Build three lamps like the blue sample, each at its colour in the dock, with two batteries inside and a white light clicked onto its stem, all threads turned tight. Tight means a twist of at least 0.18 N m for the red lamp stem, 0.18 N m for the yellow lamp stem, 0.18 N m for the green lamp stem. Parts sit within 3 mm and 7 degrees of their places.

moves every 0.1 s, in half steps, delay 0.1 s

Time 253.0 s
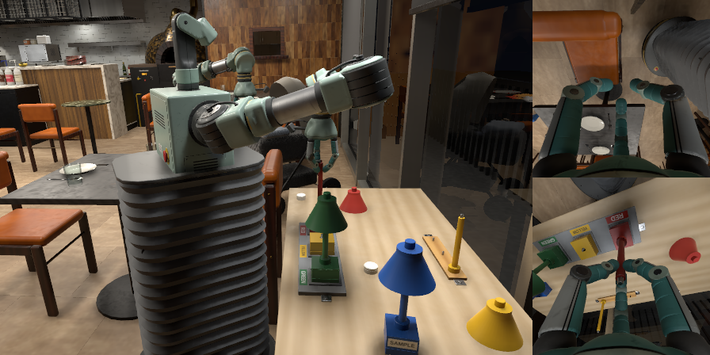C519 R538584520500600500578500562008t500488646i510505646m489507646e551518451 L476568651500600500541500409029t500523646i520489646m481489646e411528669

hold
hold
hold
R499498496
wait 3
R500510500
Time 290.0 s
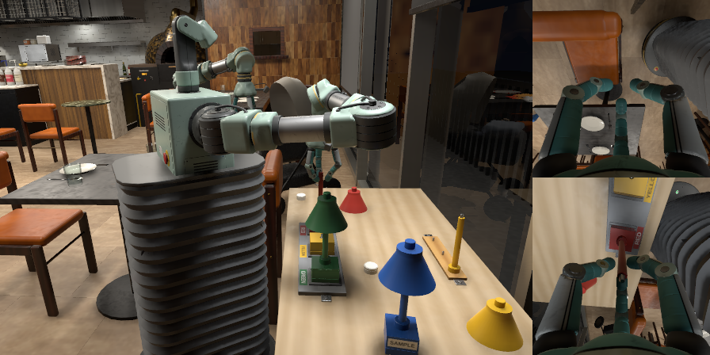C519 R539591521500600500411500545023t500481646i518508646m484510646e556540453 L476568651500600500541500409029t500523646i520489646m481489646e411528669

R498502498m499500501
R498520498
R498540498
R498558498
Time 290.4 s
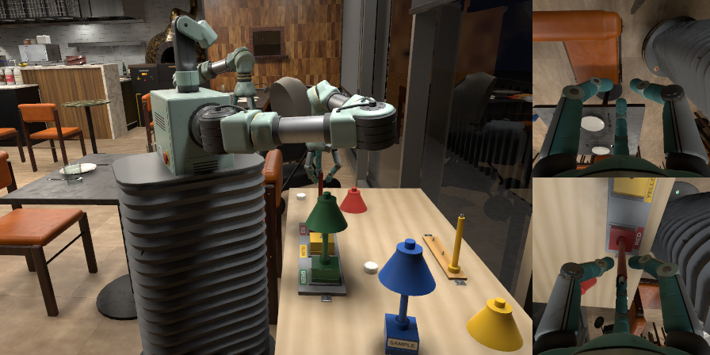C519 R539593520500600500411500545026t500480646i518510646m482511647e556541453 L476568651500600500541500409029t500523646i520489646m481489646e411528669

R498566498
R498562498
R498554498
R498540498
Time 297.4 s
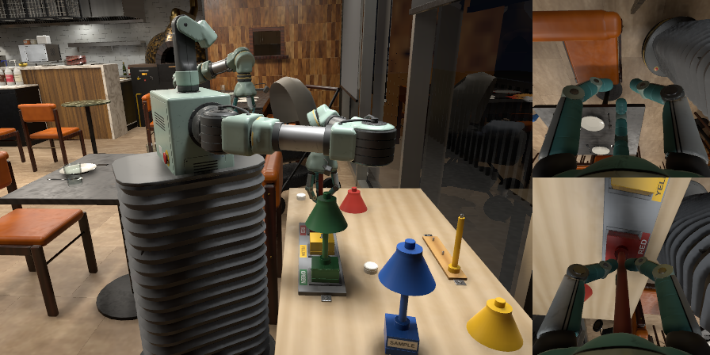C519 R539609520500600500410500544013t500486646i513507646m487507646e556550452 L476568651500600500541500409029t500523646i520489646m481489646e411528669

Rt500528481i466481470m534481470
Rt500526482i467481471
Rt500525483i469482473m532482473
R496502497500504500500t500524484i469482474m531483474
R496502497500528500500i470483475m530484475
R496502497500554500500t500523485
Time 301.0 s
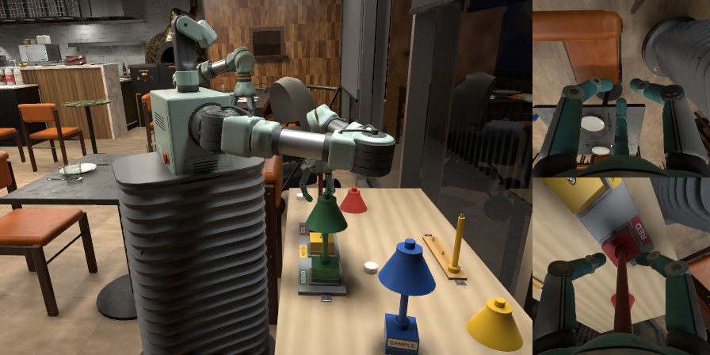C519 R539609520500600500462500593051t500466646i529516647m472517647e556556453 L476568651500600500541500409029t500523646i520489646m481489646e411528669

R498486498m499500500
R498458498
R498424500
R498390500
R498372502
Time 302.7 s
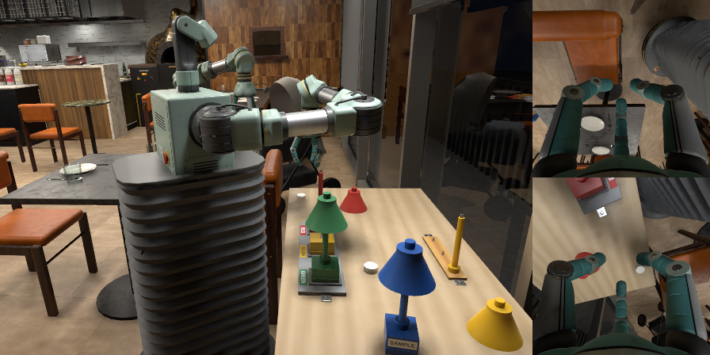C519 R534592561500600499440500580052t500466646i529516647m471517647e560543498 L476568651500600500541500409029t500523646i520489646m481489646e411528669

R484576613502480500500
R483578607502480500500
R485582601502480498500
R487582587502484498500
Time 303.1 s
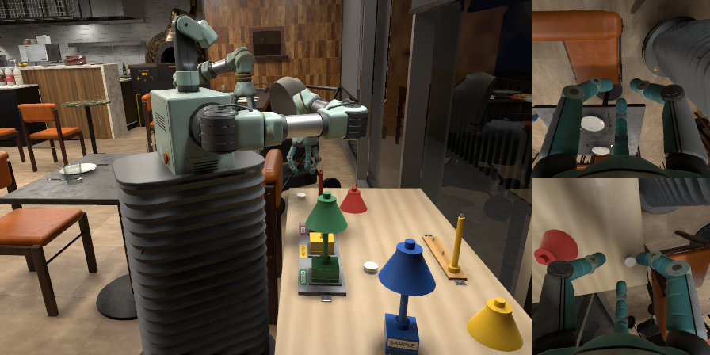C519 R531605581499600499432500573052t500466646i529516647m471517647e556550515 L476568651500600500541500409029t500523646i520489646m481489646e411528669

R489578569502488498500
R493568548
R495560526
R498544512
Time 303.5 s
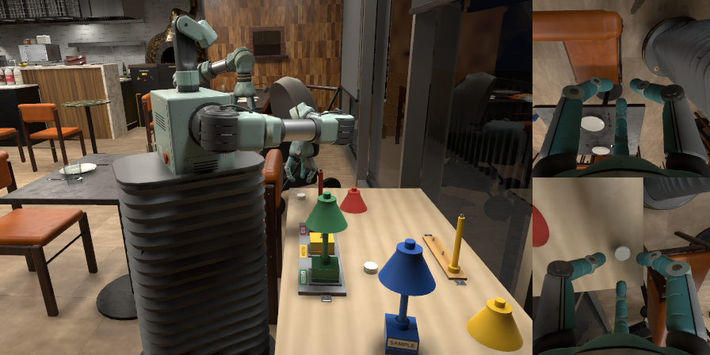C519 R530618594499600499426500568052t500466646i529516647m471517647e550558527 L476568651500600500541500409029t500523646i520489646m481489646e411528669

R498526502
hold
R498502498
hold
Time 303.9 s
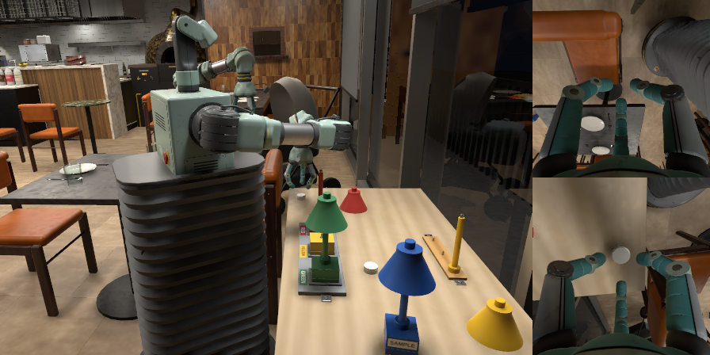C519 R529624596500600500426500567052t500466646i529516647m471517647e548562528 L476568651500600500541500409029t500523646i520489646m481489646e411528669

hold
R498496498500498500500
hold
R499506496
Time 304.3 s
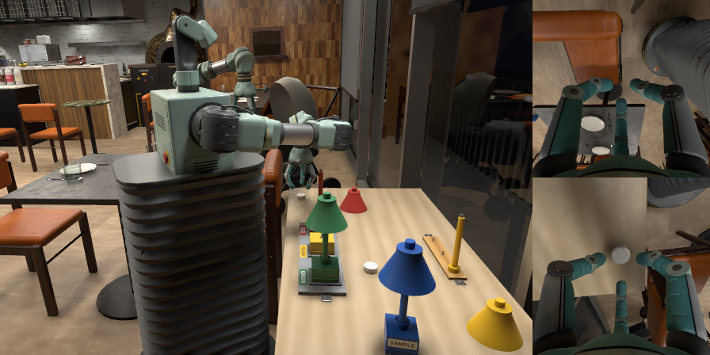C519 R529625596500600500426500567052t500466646i529516647m471517647e548562528 L476568651500600500541500409029t500523646i520489646m481489646e411528669

R500522492
R500540492
R499550494
R499548496
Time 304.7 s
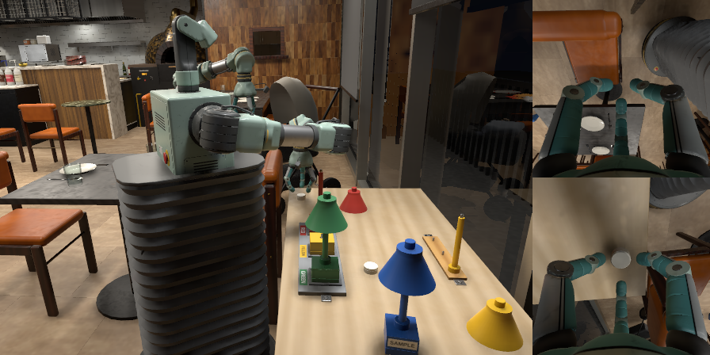C519 R529629595500600500425500567052t500466646i529516647m471517647e548564528 L476568651500600500541500409029t500523646i520489646m481489646e411528669

R499538496
R498524498
hold
hold
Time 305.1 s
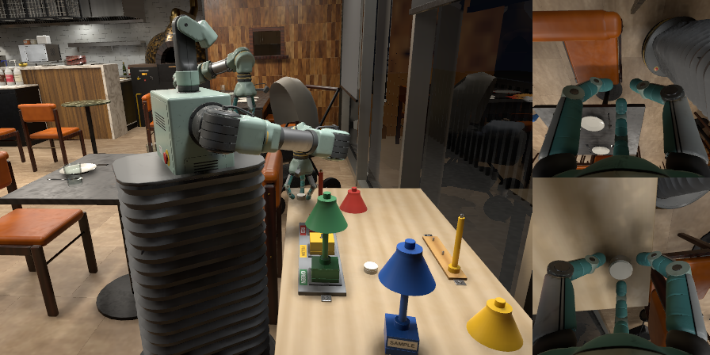C519 R529635595500600500426500567052t500466646i529516647m471517647e547569527 L476568651500600500541500409029t500523646i520489646m481489646e411528669

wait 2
Rt500504500i495498500m504497500
hold
Rt500504500i495498500m504498500
Rt500504500i496497500m504498500
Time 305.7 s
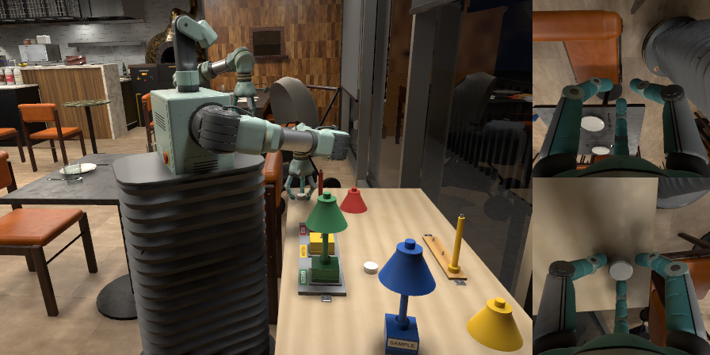C519 R529636595500600500426500567046t500469646i526515647m473515647e547569527 L476568651500600500541500409029t500523646i520489646m481489646e411528669

Rt500504500i496497500m504498500
Rt500504500i496497500m504498500
Rt500504500i495497500m504498500
Rt500504500i495497500m504498500
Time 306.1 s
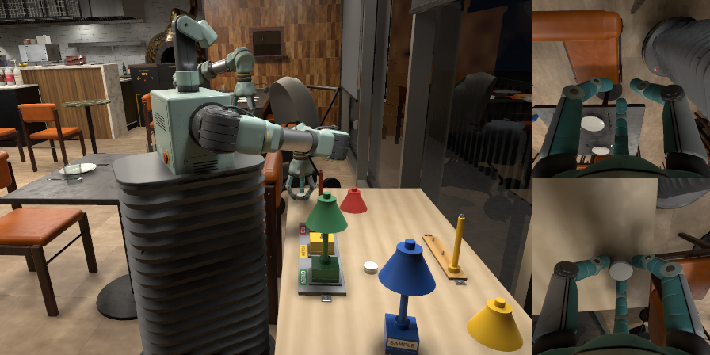C519 R529636595500600500426500567036t500474646i521512647m477513647e547569527 L476568651500600500541500409029t500523646i520489646m481489646e411528669

Rt500501500i498499499m501499499
Rt500507497i490494495m510494495
Rt500514494i481489489m519489490
Rt500519491i476486485m524486486
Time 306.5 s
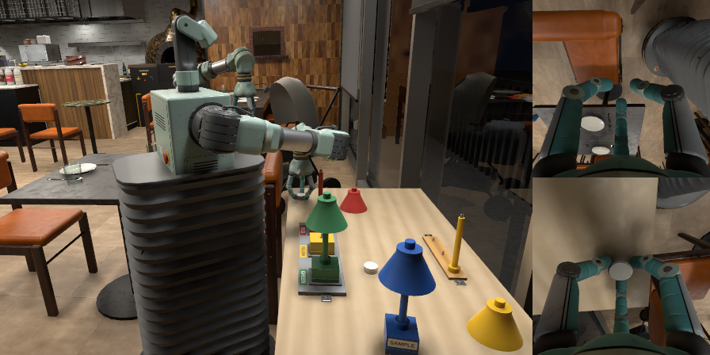C519 R529636595500600500426500567031t500475646i519511646m479512646e547569527 L476568651500600500541500409029t500523646i520489646m481489646e411528669

Ri477487486m523487487
hold
hold
R499470494
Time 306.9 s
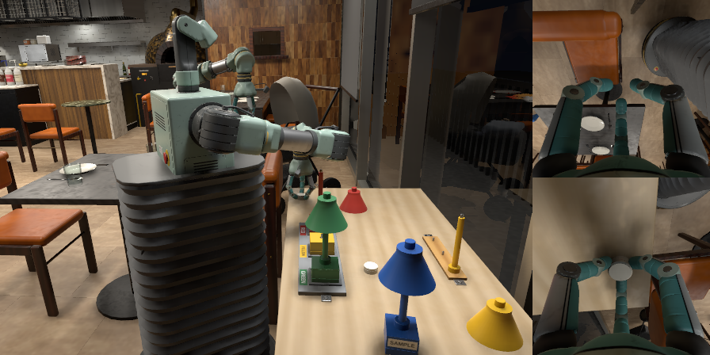C519 R529636595500600500426500567029t500476646i519510646m480512646e547569527 L476568651500600500541500409029t500523646i520489646m481489646e411528669

R501440486
R504410468502500498500
R504396446
R508390426500500498500
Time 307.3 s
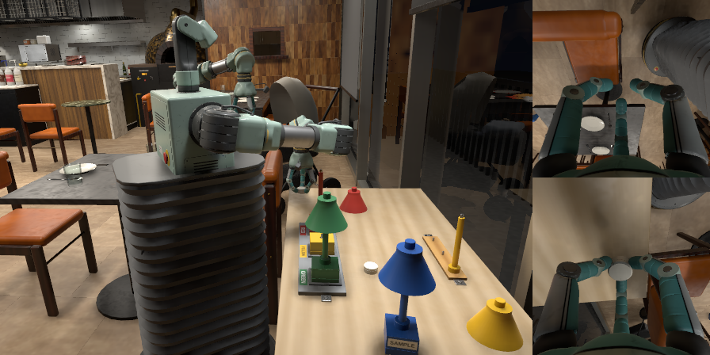C519 R530626592500600500425500567029t500476646i519510646m480512646e549565526 L476568651500600500541500409029t500523646i520489646m481489646e411528669

R510390414i478489488m522486488
R510396406498500498500
R511398402
R510402398
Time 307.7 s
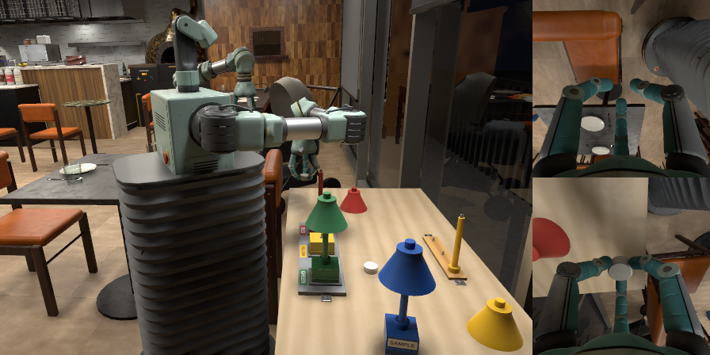C519 R531609579502600501426501567030t500476646i518510646m480512646e556553515 L476568651500600500541500409029t500523646i520489646m481489646e411528669

R512404396
R512406396500498498500
R512408394
R511410392498500498500
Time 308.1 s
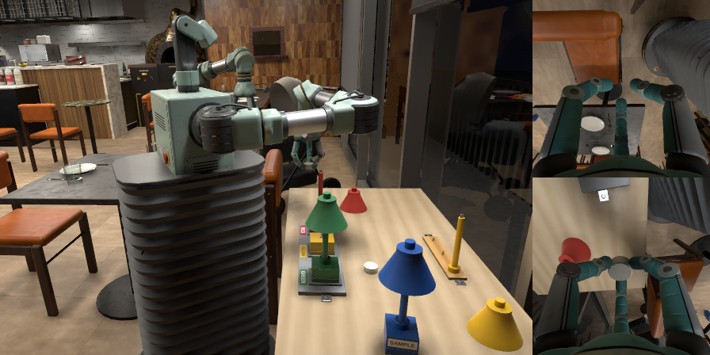C519 R533593562503600501425501566030t500476646i518510646m480512646e560542500 L476568651500600500541500409029t500523646i520489646m481489646e411528669

R511412390
R511414390
R513418389498500498500
R514422387
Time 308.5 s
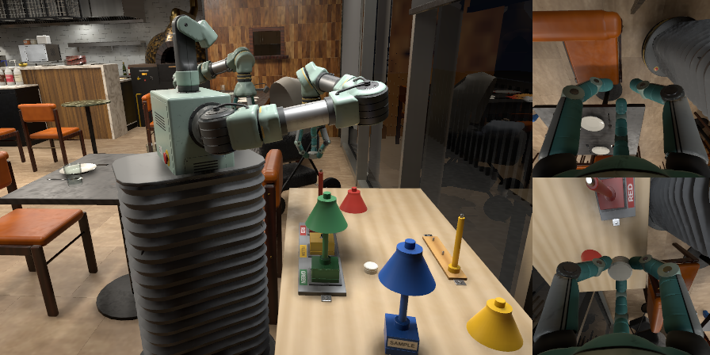C519 R535579544504600501425502567029t500476646i518510646m480512646e560533483 L476568651500600500541500409029t500523646i520489646m481489646e411528669

R513430389
R512448396
R509468410500500498500
R506498436
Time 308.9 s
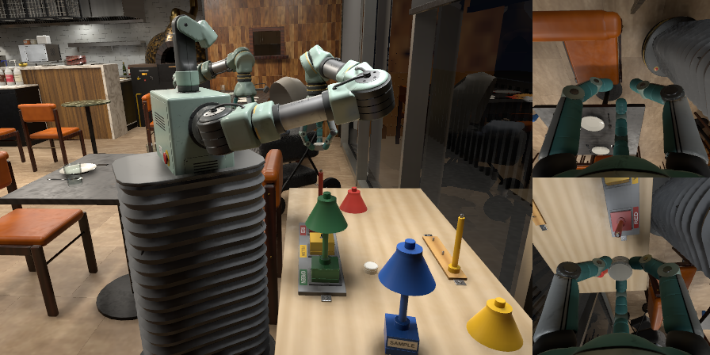C519 R538568527505600501425503567029t500476646i518510646m480512646e557525463 L476568651500600500541500409029t500523646i520489646m481489646e411528669

R503520462
R499524482
hold
hold
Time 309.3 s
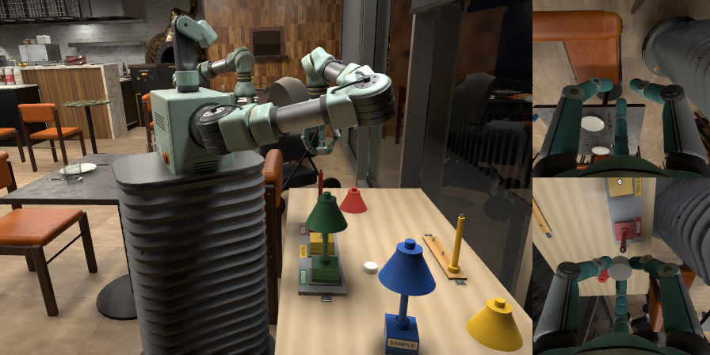C519 R538571520505600501425503566029t500476646i518510646m480512646e555527454 L476568651500600500541500409029t500523646i520489646m481489646e411528669

hold
R498498498m522485487
hold
hold
hold
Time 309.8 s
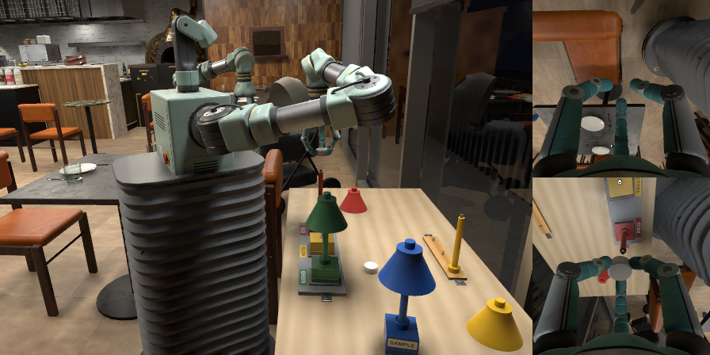C519 R538571520505600501425504567029t500476646i518510646m480511646e555527454 L476568651500600500541500409029t500523646i520489646m481489646e411528669

R500500498
hold
hold
R498498498
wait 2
R494524497
R491546496500500502500
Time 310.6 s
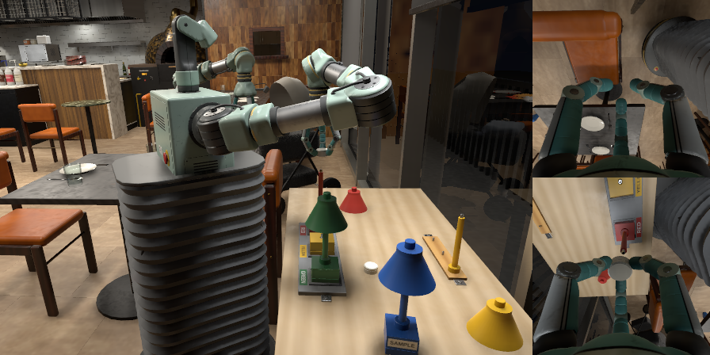C519 R539571520505600501425504567029t500476646i518510646m480511646e555528454 L476568651500600500541500409029t500523646i520489646m481489646e411528669

R493558497
R494550497
R496536497
R498526498
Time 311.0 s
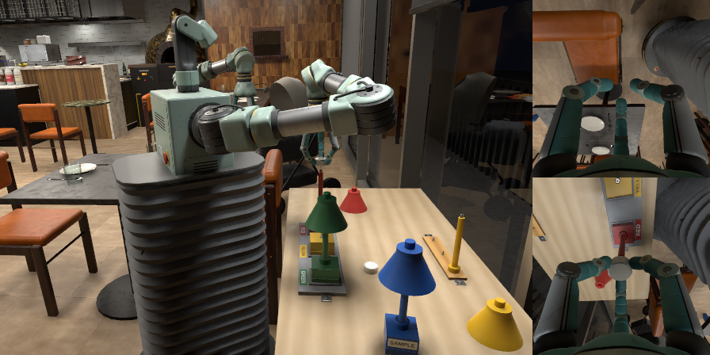C519 R538579520504600500425503567029t500476646i518510646m480511646e556533454 L476568651500600500541500409029t500523646i520489646m481489646e411528669

R498520500
R498516500
R496518497t500518491i480488489m523486487
R498520498
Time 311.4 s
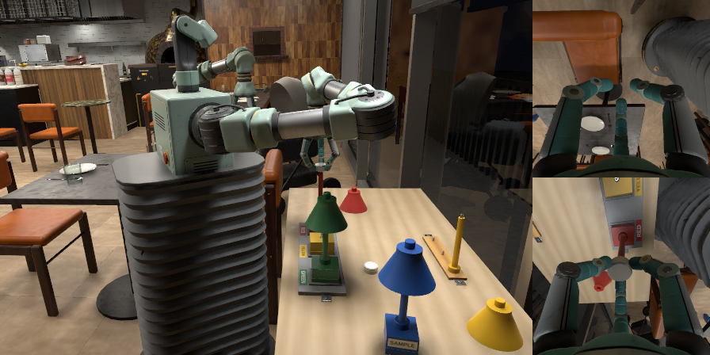C519 R538583520505600501426503567029t500476646i518510645m479511646e556535454 L476568651500600500541500409029t500523646i520489646m481489646e411528669

R499522496
R499522496
R499520496
hold
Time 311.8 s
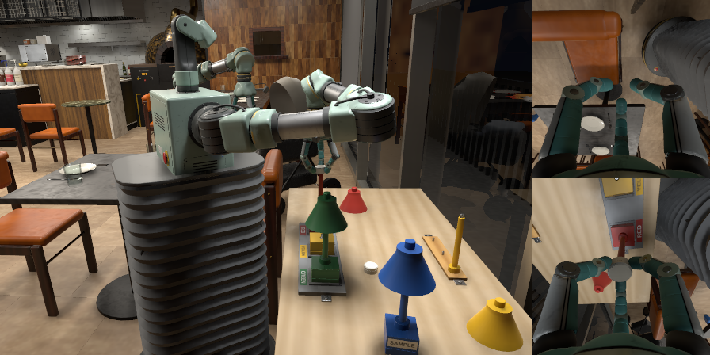C519 R538585520505600501425503567029t500476645i518510645m480511645e556537454 L476568651500600500541500409029t500523646i520489646m481489646e411528669

R498508498t500517493i478488488m523488488
R499502496
R499498496
R499494496
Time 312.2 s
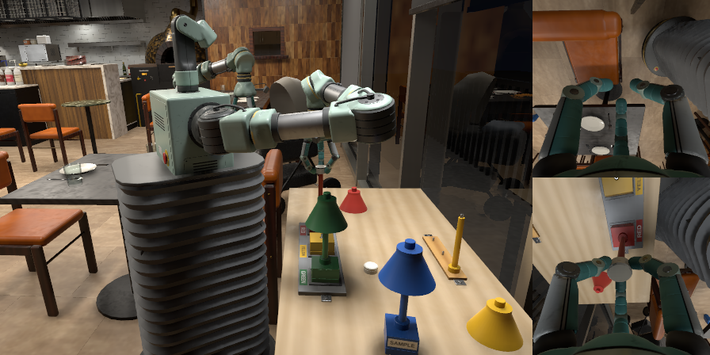C519 R538585520505600501426503567029t500476645i518510645m480511645e556537454 L476568651500600500541500409029t500523646i520489646m481489646e411528669

hold
R496496497
R496496497
hold
hold
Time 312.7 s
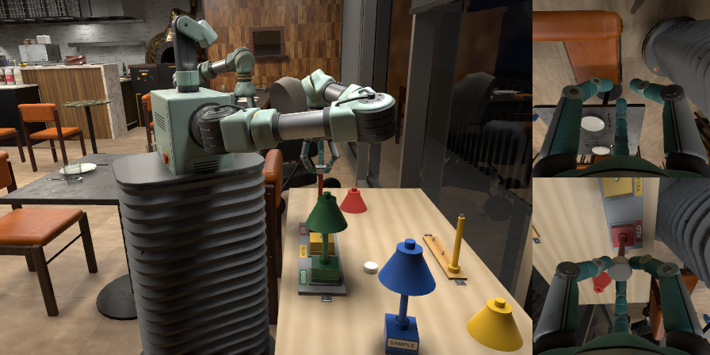C519 R538585520504600501425503567029t500476645i518510646m480511646e556537454 L476568651500600500541500409029t500523646i520489646m481489646e411528669

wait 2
Rt500509497i488494495m512493495
Rt500499500i499500500m501500500
Rt500499500i501501500m499501500
Rt500498500i502501500m498501500
Rt500497500i503502500m497502500
Rt500496500i503502500
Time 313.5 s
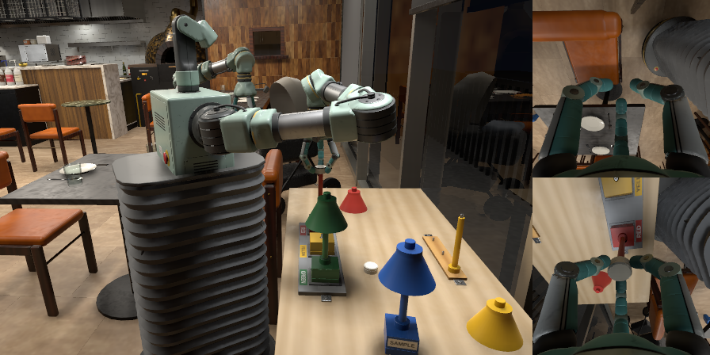C519 R538585520504600501425503567035t500473646i520511646m477513646e556536454 L476568651500600500541500409029t500523646i520489646m481489646e411528669

Rt500498500
Ri504503500m498501500
Rt500499500i504503500m498501500
Rm498501500
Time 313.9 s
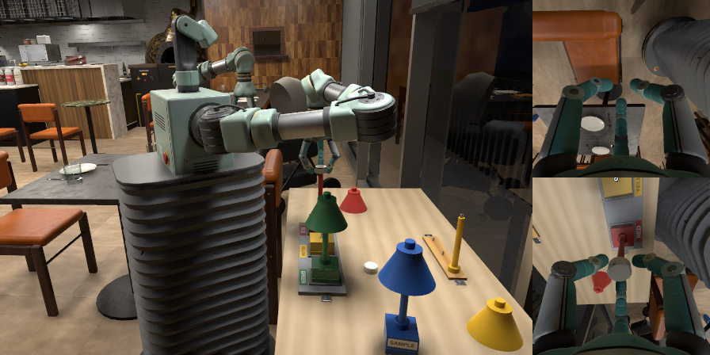C519 R538585520504600500425503567041t500471646i524513646m475514646e556536454 L476568651500600500541500409029t500523646i520489646m481489646e411528669

R498488498
R498470498
R508452510
R523444531
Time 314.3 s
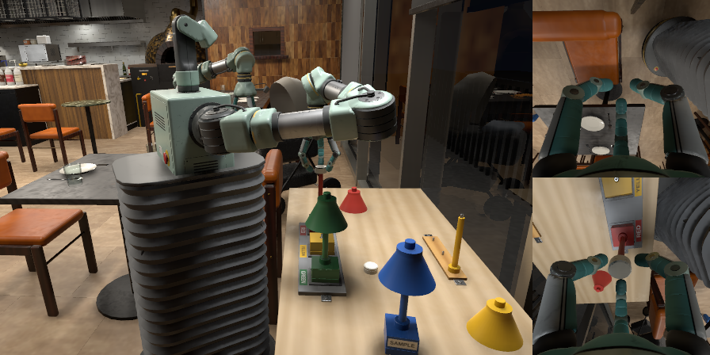C519 R538582520505600501425503567045t500470646i526515646m474515646e556535454 L476568651500600500541500409029t500523646i520489646m481489646e411528669

R542456557500500502500
R559480583
R571506597499500504500
R576526604
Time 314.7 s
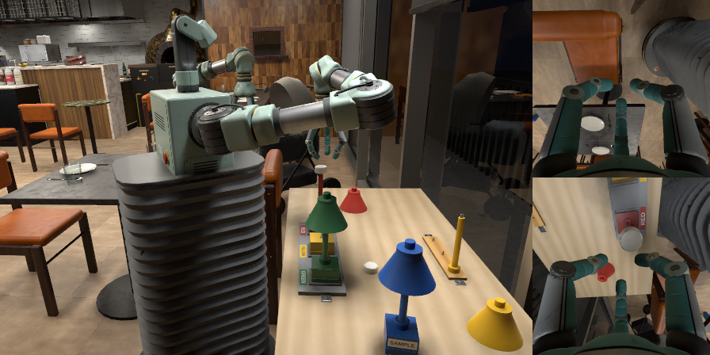C519 R545576530503600500425502567045t500470646i526515646m474515646e557530461 L476568651500600500541500409029t500523646i520489646m481489646e411528669

R576540602
R574548602502500500500
R573554598
R573562596500500500500
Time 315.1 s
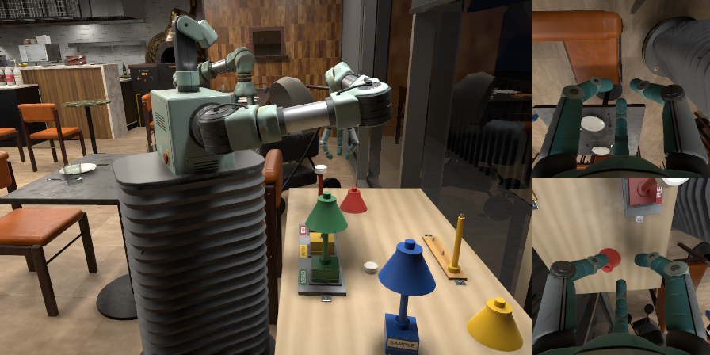C519 R558583548501600500425501567045t500470646i526515646m474515646e560532476 L476568651500600500541500409029t500523646i520489646m481489646e411528669

R570568593500500500500
R565574588500500502500
R555576574
R544574557
